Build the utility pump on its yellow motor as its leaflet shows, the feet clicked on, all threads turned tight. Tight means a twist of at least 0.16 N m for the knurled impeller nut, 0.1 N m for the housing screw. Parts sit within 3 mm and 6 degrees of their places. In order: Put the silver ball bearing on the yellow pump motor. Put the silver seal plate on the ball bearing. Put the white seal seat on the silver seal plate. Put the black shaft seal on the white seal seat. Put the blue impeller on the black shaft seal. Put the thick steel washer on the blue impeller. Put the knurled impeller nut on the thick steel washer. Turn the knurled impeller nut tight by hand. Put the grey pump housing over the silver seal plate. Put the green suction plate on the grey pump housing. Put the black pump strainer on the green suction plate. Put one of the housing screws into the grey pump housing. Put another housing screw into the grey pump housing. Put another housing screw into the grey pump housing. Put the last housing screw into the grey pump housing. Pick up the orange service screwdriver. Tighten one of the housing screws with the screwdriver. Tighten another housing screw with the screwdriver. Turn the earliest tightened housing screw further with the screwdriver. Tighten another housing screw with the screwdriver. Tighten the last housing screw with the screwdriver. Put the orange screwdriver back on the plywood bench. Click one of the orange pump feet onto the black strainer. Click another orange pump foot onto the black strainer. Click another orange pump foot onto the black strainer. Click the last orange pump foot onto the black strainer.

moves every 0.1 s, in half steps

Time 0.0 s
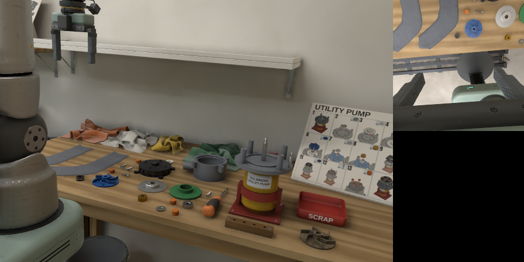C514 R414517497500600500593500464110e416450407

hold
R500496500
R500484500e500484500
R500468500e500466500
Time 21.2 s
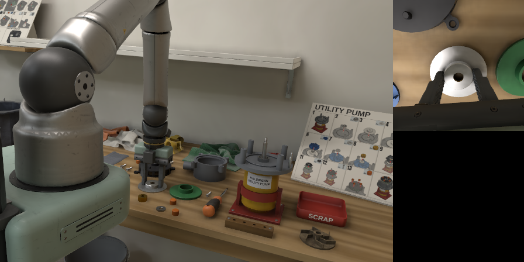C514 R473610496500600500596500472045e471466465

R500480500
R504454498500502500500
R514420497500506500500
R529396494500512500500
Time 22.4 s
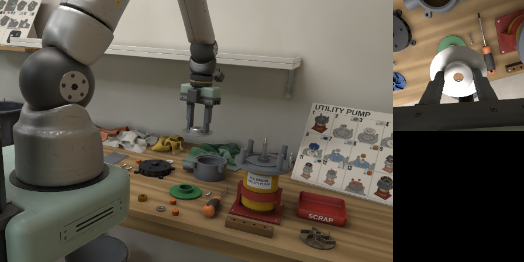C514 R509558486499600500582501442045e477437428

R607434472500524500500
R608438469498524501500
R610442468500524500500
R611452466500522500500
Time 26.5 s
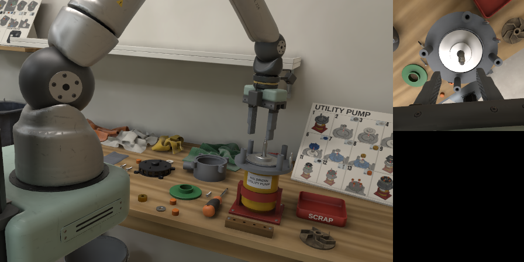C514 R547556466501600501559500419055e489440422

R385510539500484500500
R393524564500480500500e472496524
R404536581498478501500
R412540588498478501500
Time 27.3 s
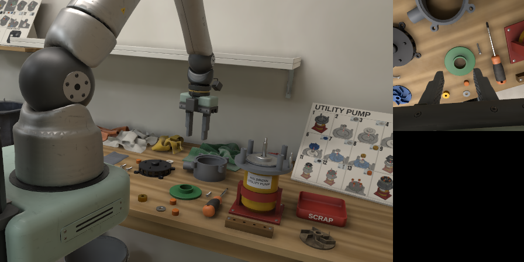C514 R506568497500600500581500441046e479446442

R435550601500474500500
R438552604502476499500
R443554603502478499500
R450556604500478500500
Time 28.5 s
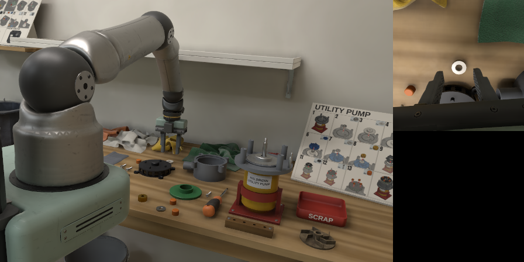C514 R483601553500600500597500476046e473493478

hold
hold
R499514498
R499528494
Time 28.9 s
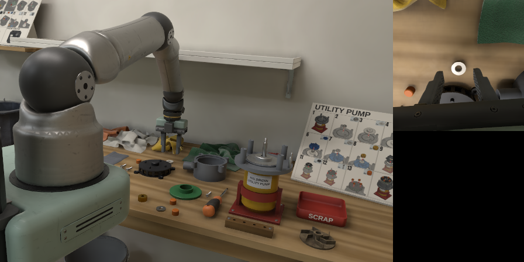C514 R483602553500600500597500476046e473494478

R499536494
R500536496
R499530498
R500522500
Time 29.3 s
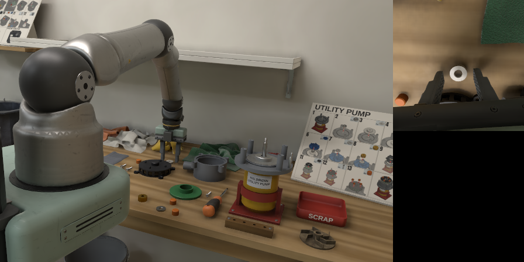C514 R483608552500600500597500476046e473498479

R501510502
R500504500
hold
R500500500500500500460
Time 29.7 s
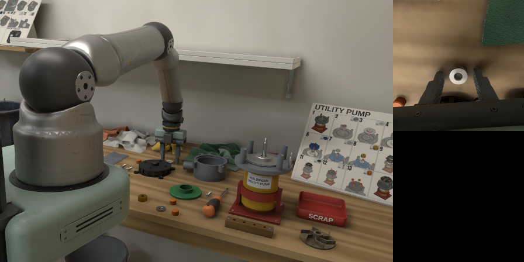C514 R483611552500600500597500476046e473499479

R500500500500500500460
R500500500500500500468
hold
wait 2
R503482496
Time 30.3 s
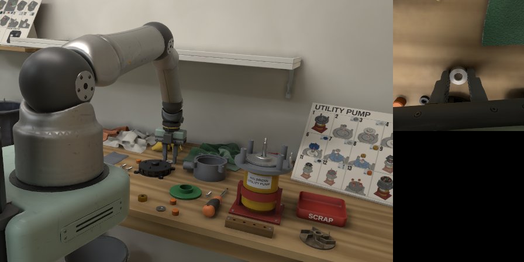C514 R483611552500600500597500476027e473499479

R508460489500502500500
R529440465500508500500
R549432439500512500500
R564430422500516500500e541406445
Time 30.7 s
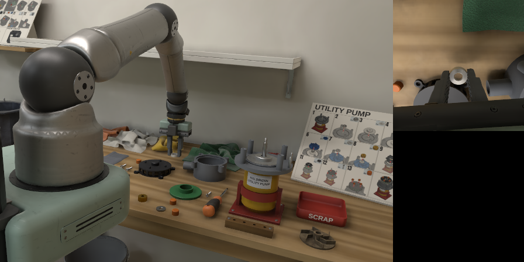C514 R489599545500600501596500471027e477485474

R567434416500520500500
R571438414498522501500
R570440412498522501500
R572444412498524501500
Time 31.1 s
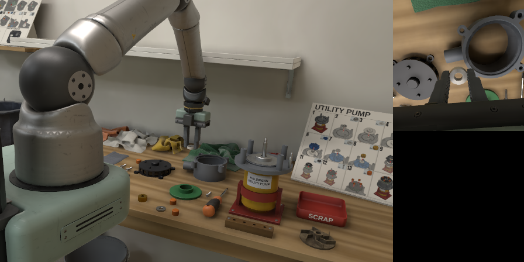C514 R504585526500600501590500456027e484467460

R572444412500526500500
R572444412500526500500
R573446411498526501500
R573448411498526501500
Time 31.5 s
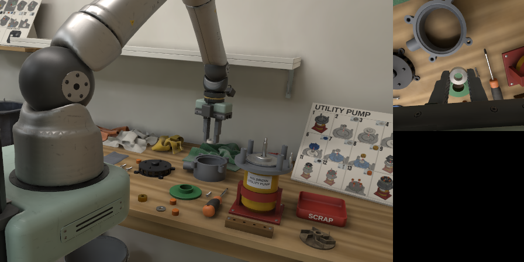C514 R520573506500600501579500439027e488454446

R573448411500524500500
R573448411500524500500
R573448411498524501500
R573450411498520501500
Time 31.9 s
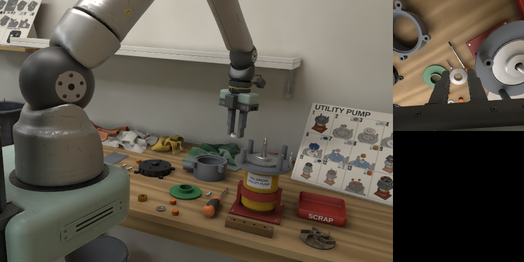C514 R536561486500600501567500425027e490446432

R572452412500518500500
R565460421500514500500
R554472434500510500500
R534494460
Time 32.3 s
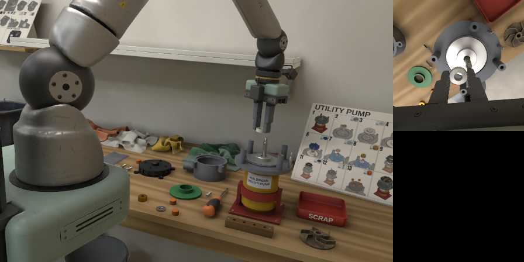C514 R550553469500600501558501419027e492442422

R513512482499502498500
R503512496
R500504500
hold
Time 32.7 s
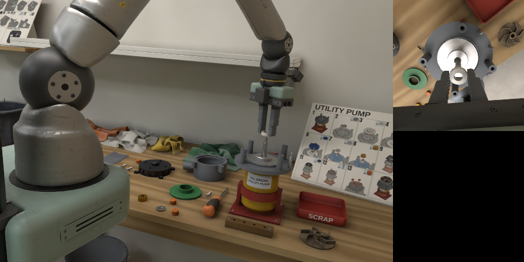C514 R552554467501600500557500418027e493443422

hold
hold
hold
R501508502499502503500
R501516502
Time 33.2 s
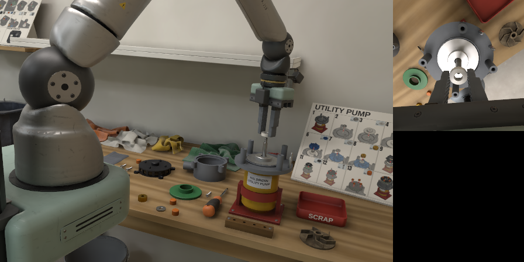C514 R552556467500600500557500418027e494443422

R501522502
R500524500
R500526500
R500526500
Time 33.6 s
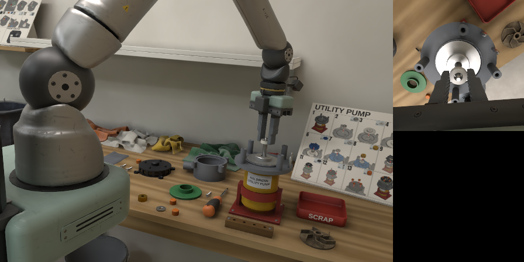C514 R552561467499600500557500418027e496445424

R499530498
R500536500
R500532500
R500524500
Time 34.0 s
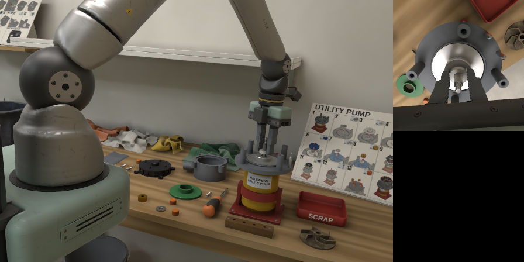C514 R552568467499600500557500418027e498448426

R500518500
R500512500
R500506500
hold
hold
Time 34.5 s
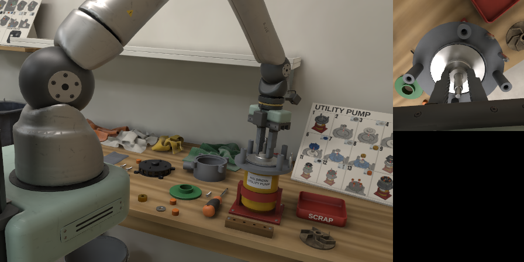C514 R552570467499600500557500418027e499450426

R500500500
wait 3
R500500500500500500510
hold
hold
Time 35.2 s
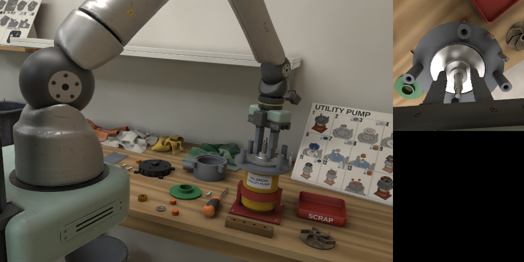C514 R552570467499600500557500418037e499450426

hold
R500498500
R500490500
R500482500
R500476500
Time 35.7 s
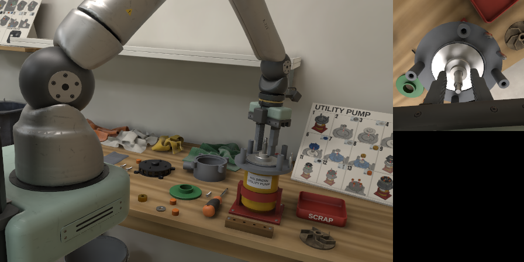C514 R552567467500600500557500418037e499449426

R500474500
R500472500
R501472502
R500474500
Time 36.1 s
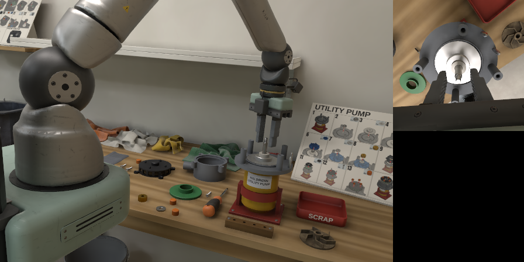C514 R552561467500600500557500418037e496446424

R497474499500498500506
R494474496
R478472493500496500500
R444472488500490500500
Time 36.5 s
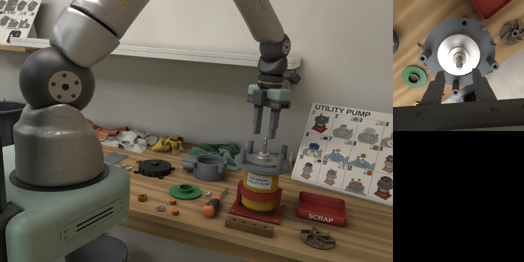C514 R548555466500600500559500419043e493443422

R410476490500484500500
R386492500500478500500
R376508512498474501500
R374518522498470501500
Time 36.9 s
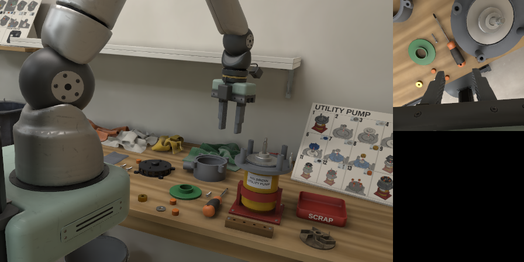C514 R523554467500600500572500431043e480434418

R377526527500466500500
R379532531501464502500
R380536533501464502500
R381538534500462500500
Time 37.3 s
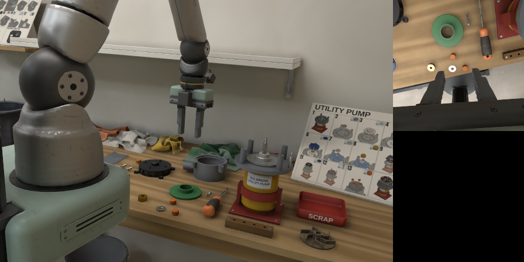C514 R496561474500600500588500453043e472432422

R382540538500460500500
R383542540501460502500
R385542539501460502500
R385544539500460500500
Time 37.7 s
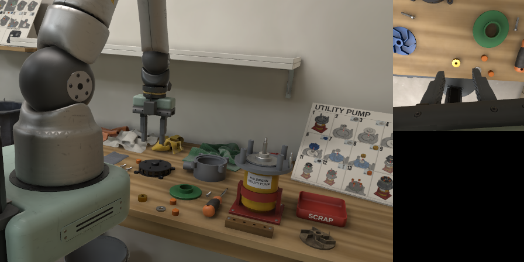C514 R471571483500600500598500482043e467435432

R385546539500462500500
R386546541501462502500
R388546540501464502500
R387548538500466500500
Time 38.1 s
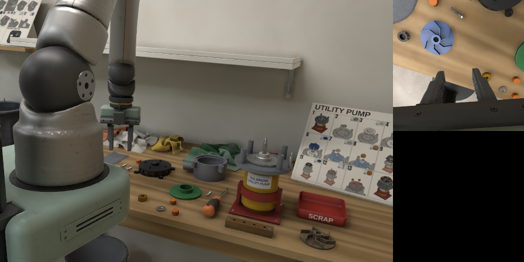C514 R446581491499600500599501510043e458442447

R388550540500468500500
R389552539500470500500
R397554535501474502500e446552557
R410552530503480501500e451552550
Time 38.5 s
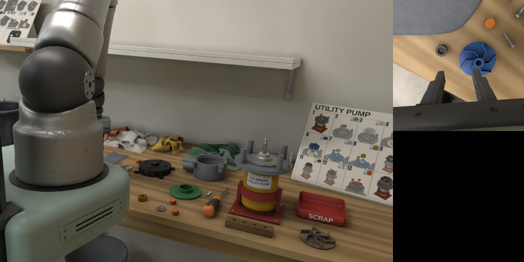C514 R422593499499600499595501531043e445453461

R433546523503486501500e457546538
R460536514500490500500
R481524507
hold
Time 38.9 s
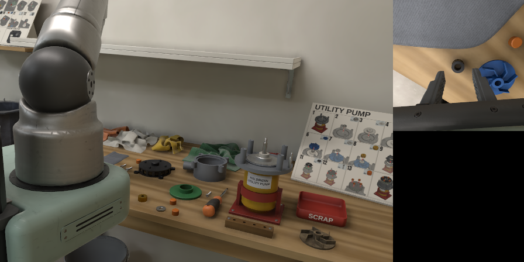C514 R415599502500600499593500537043e438461467

hold
hold
hold
R499516498
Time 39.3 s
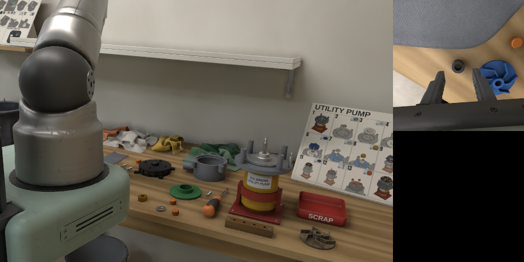C514 R414600502500600500593500537043e438461467

R501532497
R501540497502498499500
R501538497
R500532500
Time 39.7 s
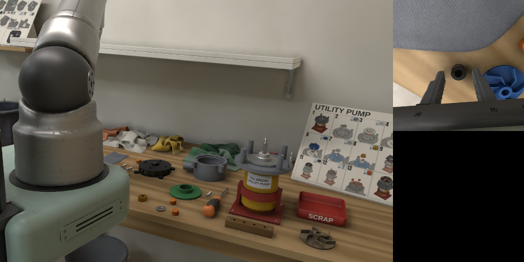C514 R414608502500600500593500538043e435466470

R501524502
R500512500
hold
hold
R500500500500500500460
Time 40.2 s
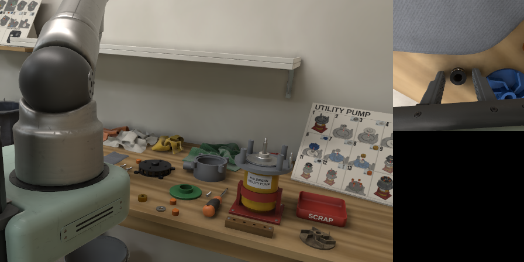C514 R415611502500600500593500538043e434469472

R500500500500500500460
R500500500500500500466
hold
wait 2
R502482499500502500500
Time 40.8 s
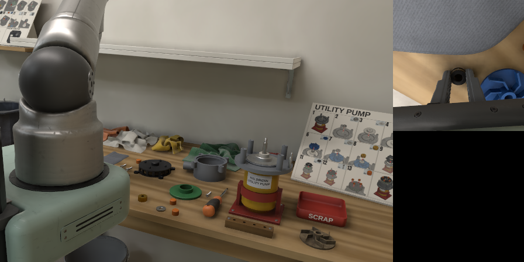C514 R415611502500600500593500538022e434469472

R508460498500504500500
R534434492500508500500
R560418485500512500500
R582416480498516501500
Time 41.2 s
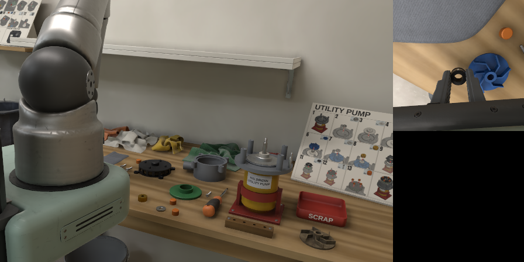C514 R422597500500600501595500532022e441458465

R592422478498520501500
R598426477500522500500
R597430475500522500500
R599432474500524500500
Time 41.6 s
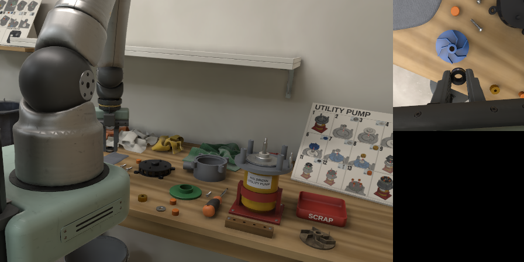C514 R442581495500600501599500517022e456444450

R602434475500528500500
R602436475498528501500
R604436476498528501500
R604436476499530498500
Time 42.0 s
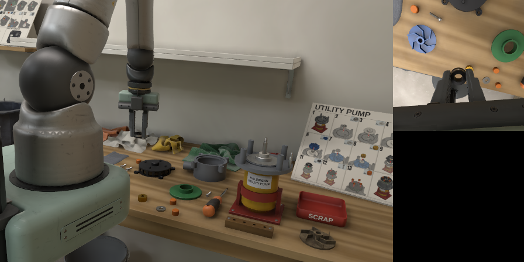C514 R465566489499600501600501496022e465436434

R603438474499530498500
R603440474500530500500
R606440475500530500500
R608442474500530500500
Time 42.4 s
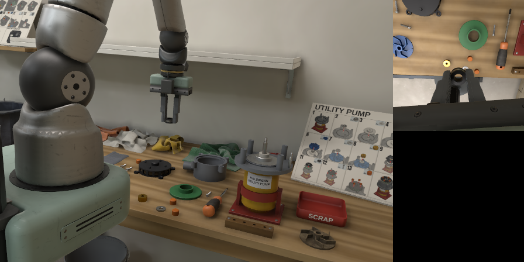C514 R485554484500600501597501475022e467431421

R608444474499530498500
R608448474499530498500
R610452473500528500500
R614456473500528500500
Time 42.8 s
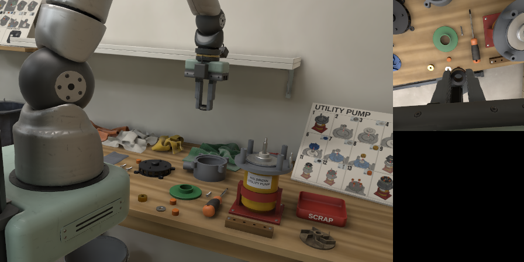C514 R509542478500600501589500454022e470430416

R616464472500526500500
R616476472500524500500
R618492471499524498500
R610524473499522498500e566532511
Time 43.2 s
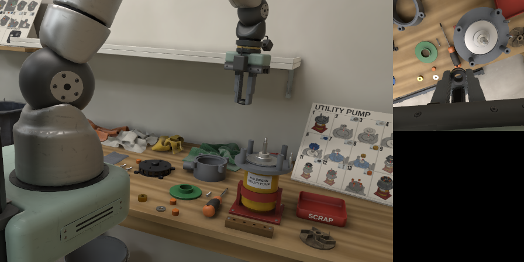C514 R538535470500600501577501436022e479433416

R592556478500518500500
R560576485500514500500
R529578494499510498500
R509558500501506497500
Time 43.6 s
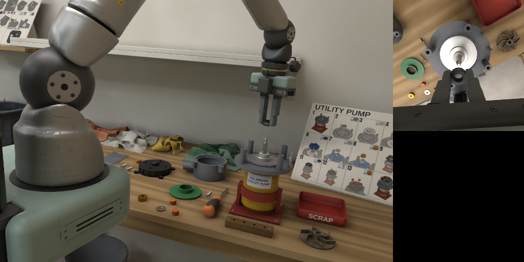C514 R552550467500600500569500428022e492442420

R503536501
R499518498
hold
R498500501
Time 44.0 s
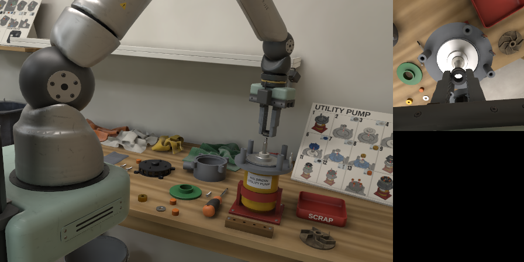C514 R552555467500600501568500427022e494443421

hold
hold
hold
R499502498492502506500
R497506499487502514500
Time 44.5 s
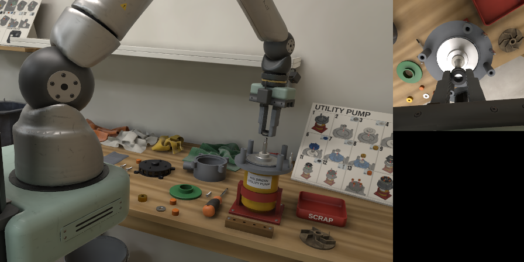C514 R552555467497600497568500426022e494444422

R498516501489500510500
R500522500496500505500
R497524499
R500526500
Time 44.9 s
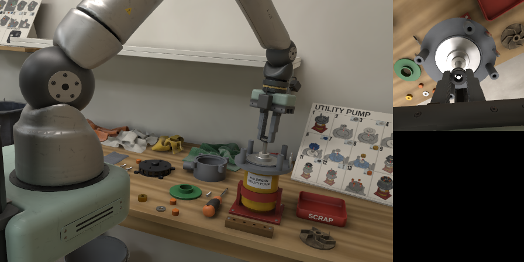C514 R552560467493600494568500426022e498448425

R500530500
R499534498
R499530498
R499526498
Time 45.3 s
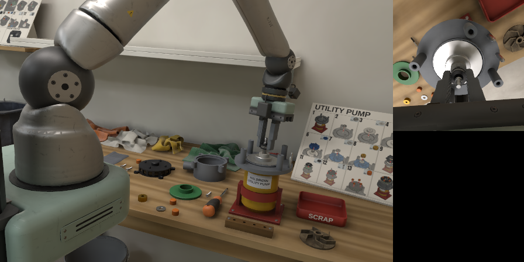C514 R552565467493600494568500426022e500450427

R499524498
R497522499
R497520499
R499518498
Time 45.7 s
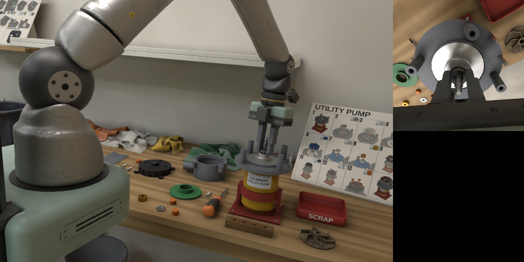C514 R552567467494600494568500426022e501451427

R499514498
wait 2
R500508500
R500502500
hold
R500500500500500500510
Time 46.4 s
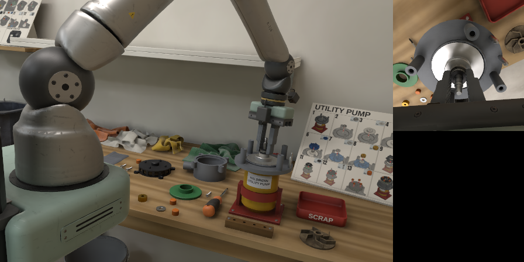C514 R552567467494600494568500426022e501451427

hold
hold
R500500500
R500498500
R500490500
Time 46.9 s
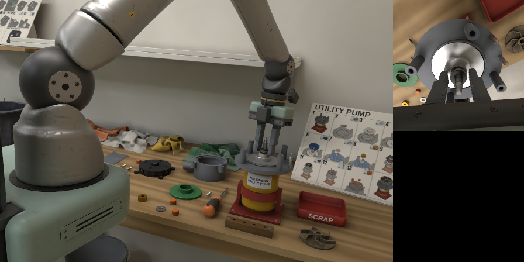C514 R552567467494600494568500426032e501451427

R500482500
R500476500
R500474500
R500472500
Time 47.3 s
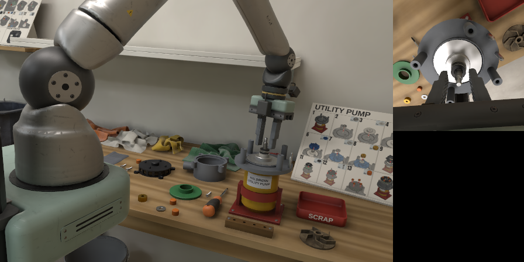C514 R552563467494600494568500426032e499449426

R500472500
R500474500
R498472501500500500509
R482456505500498500500
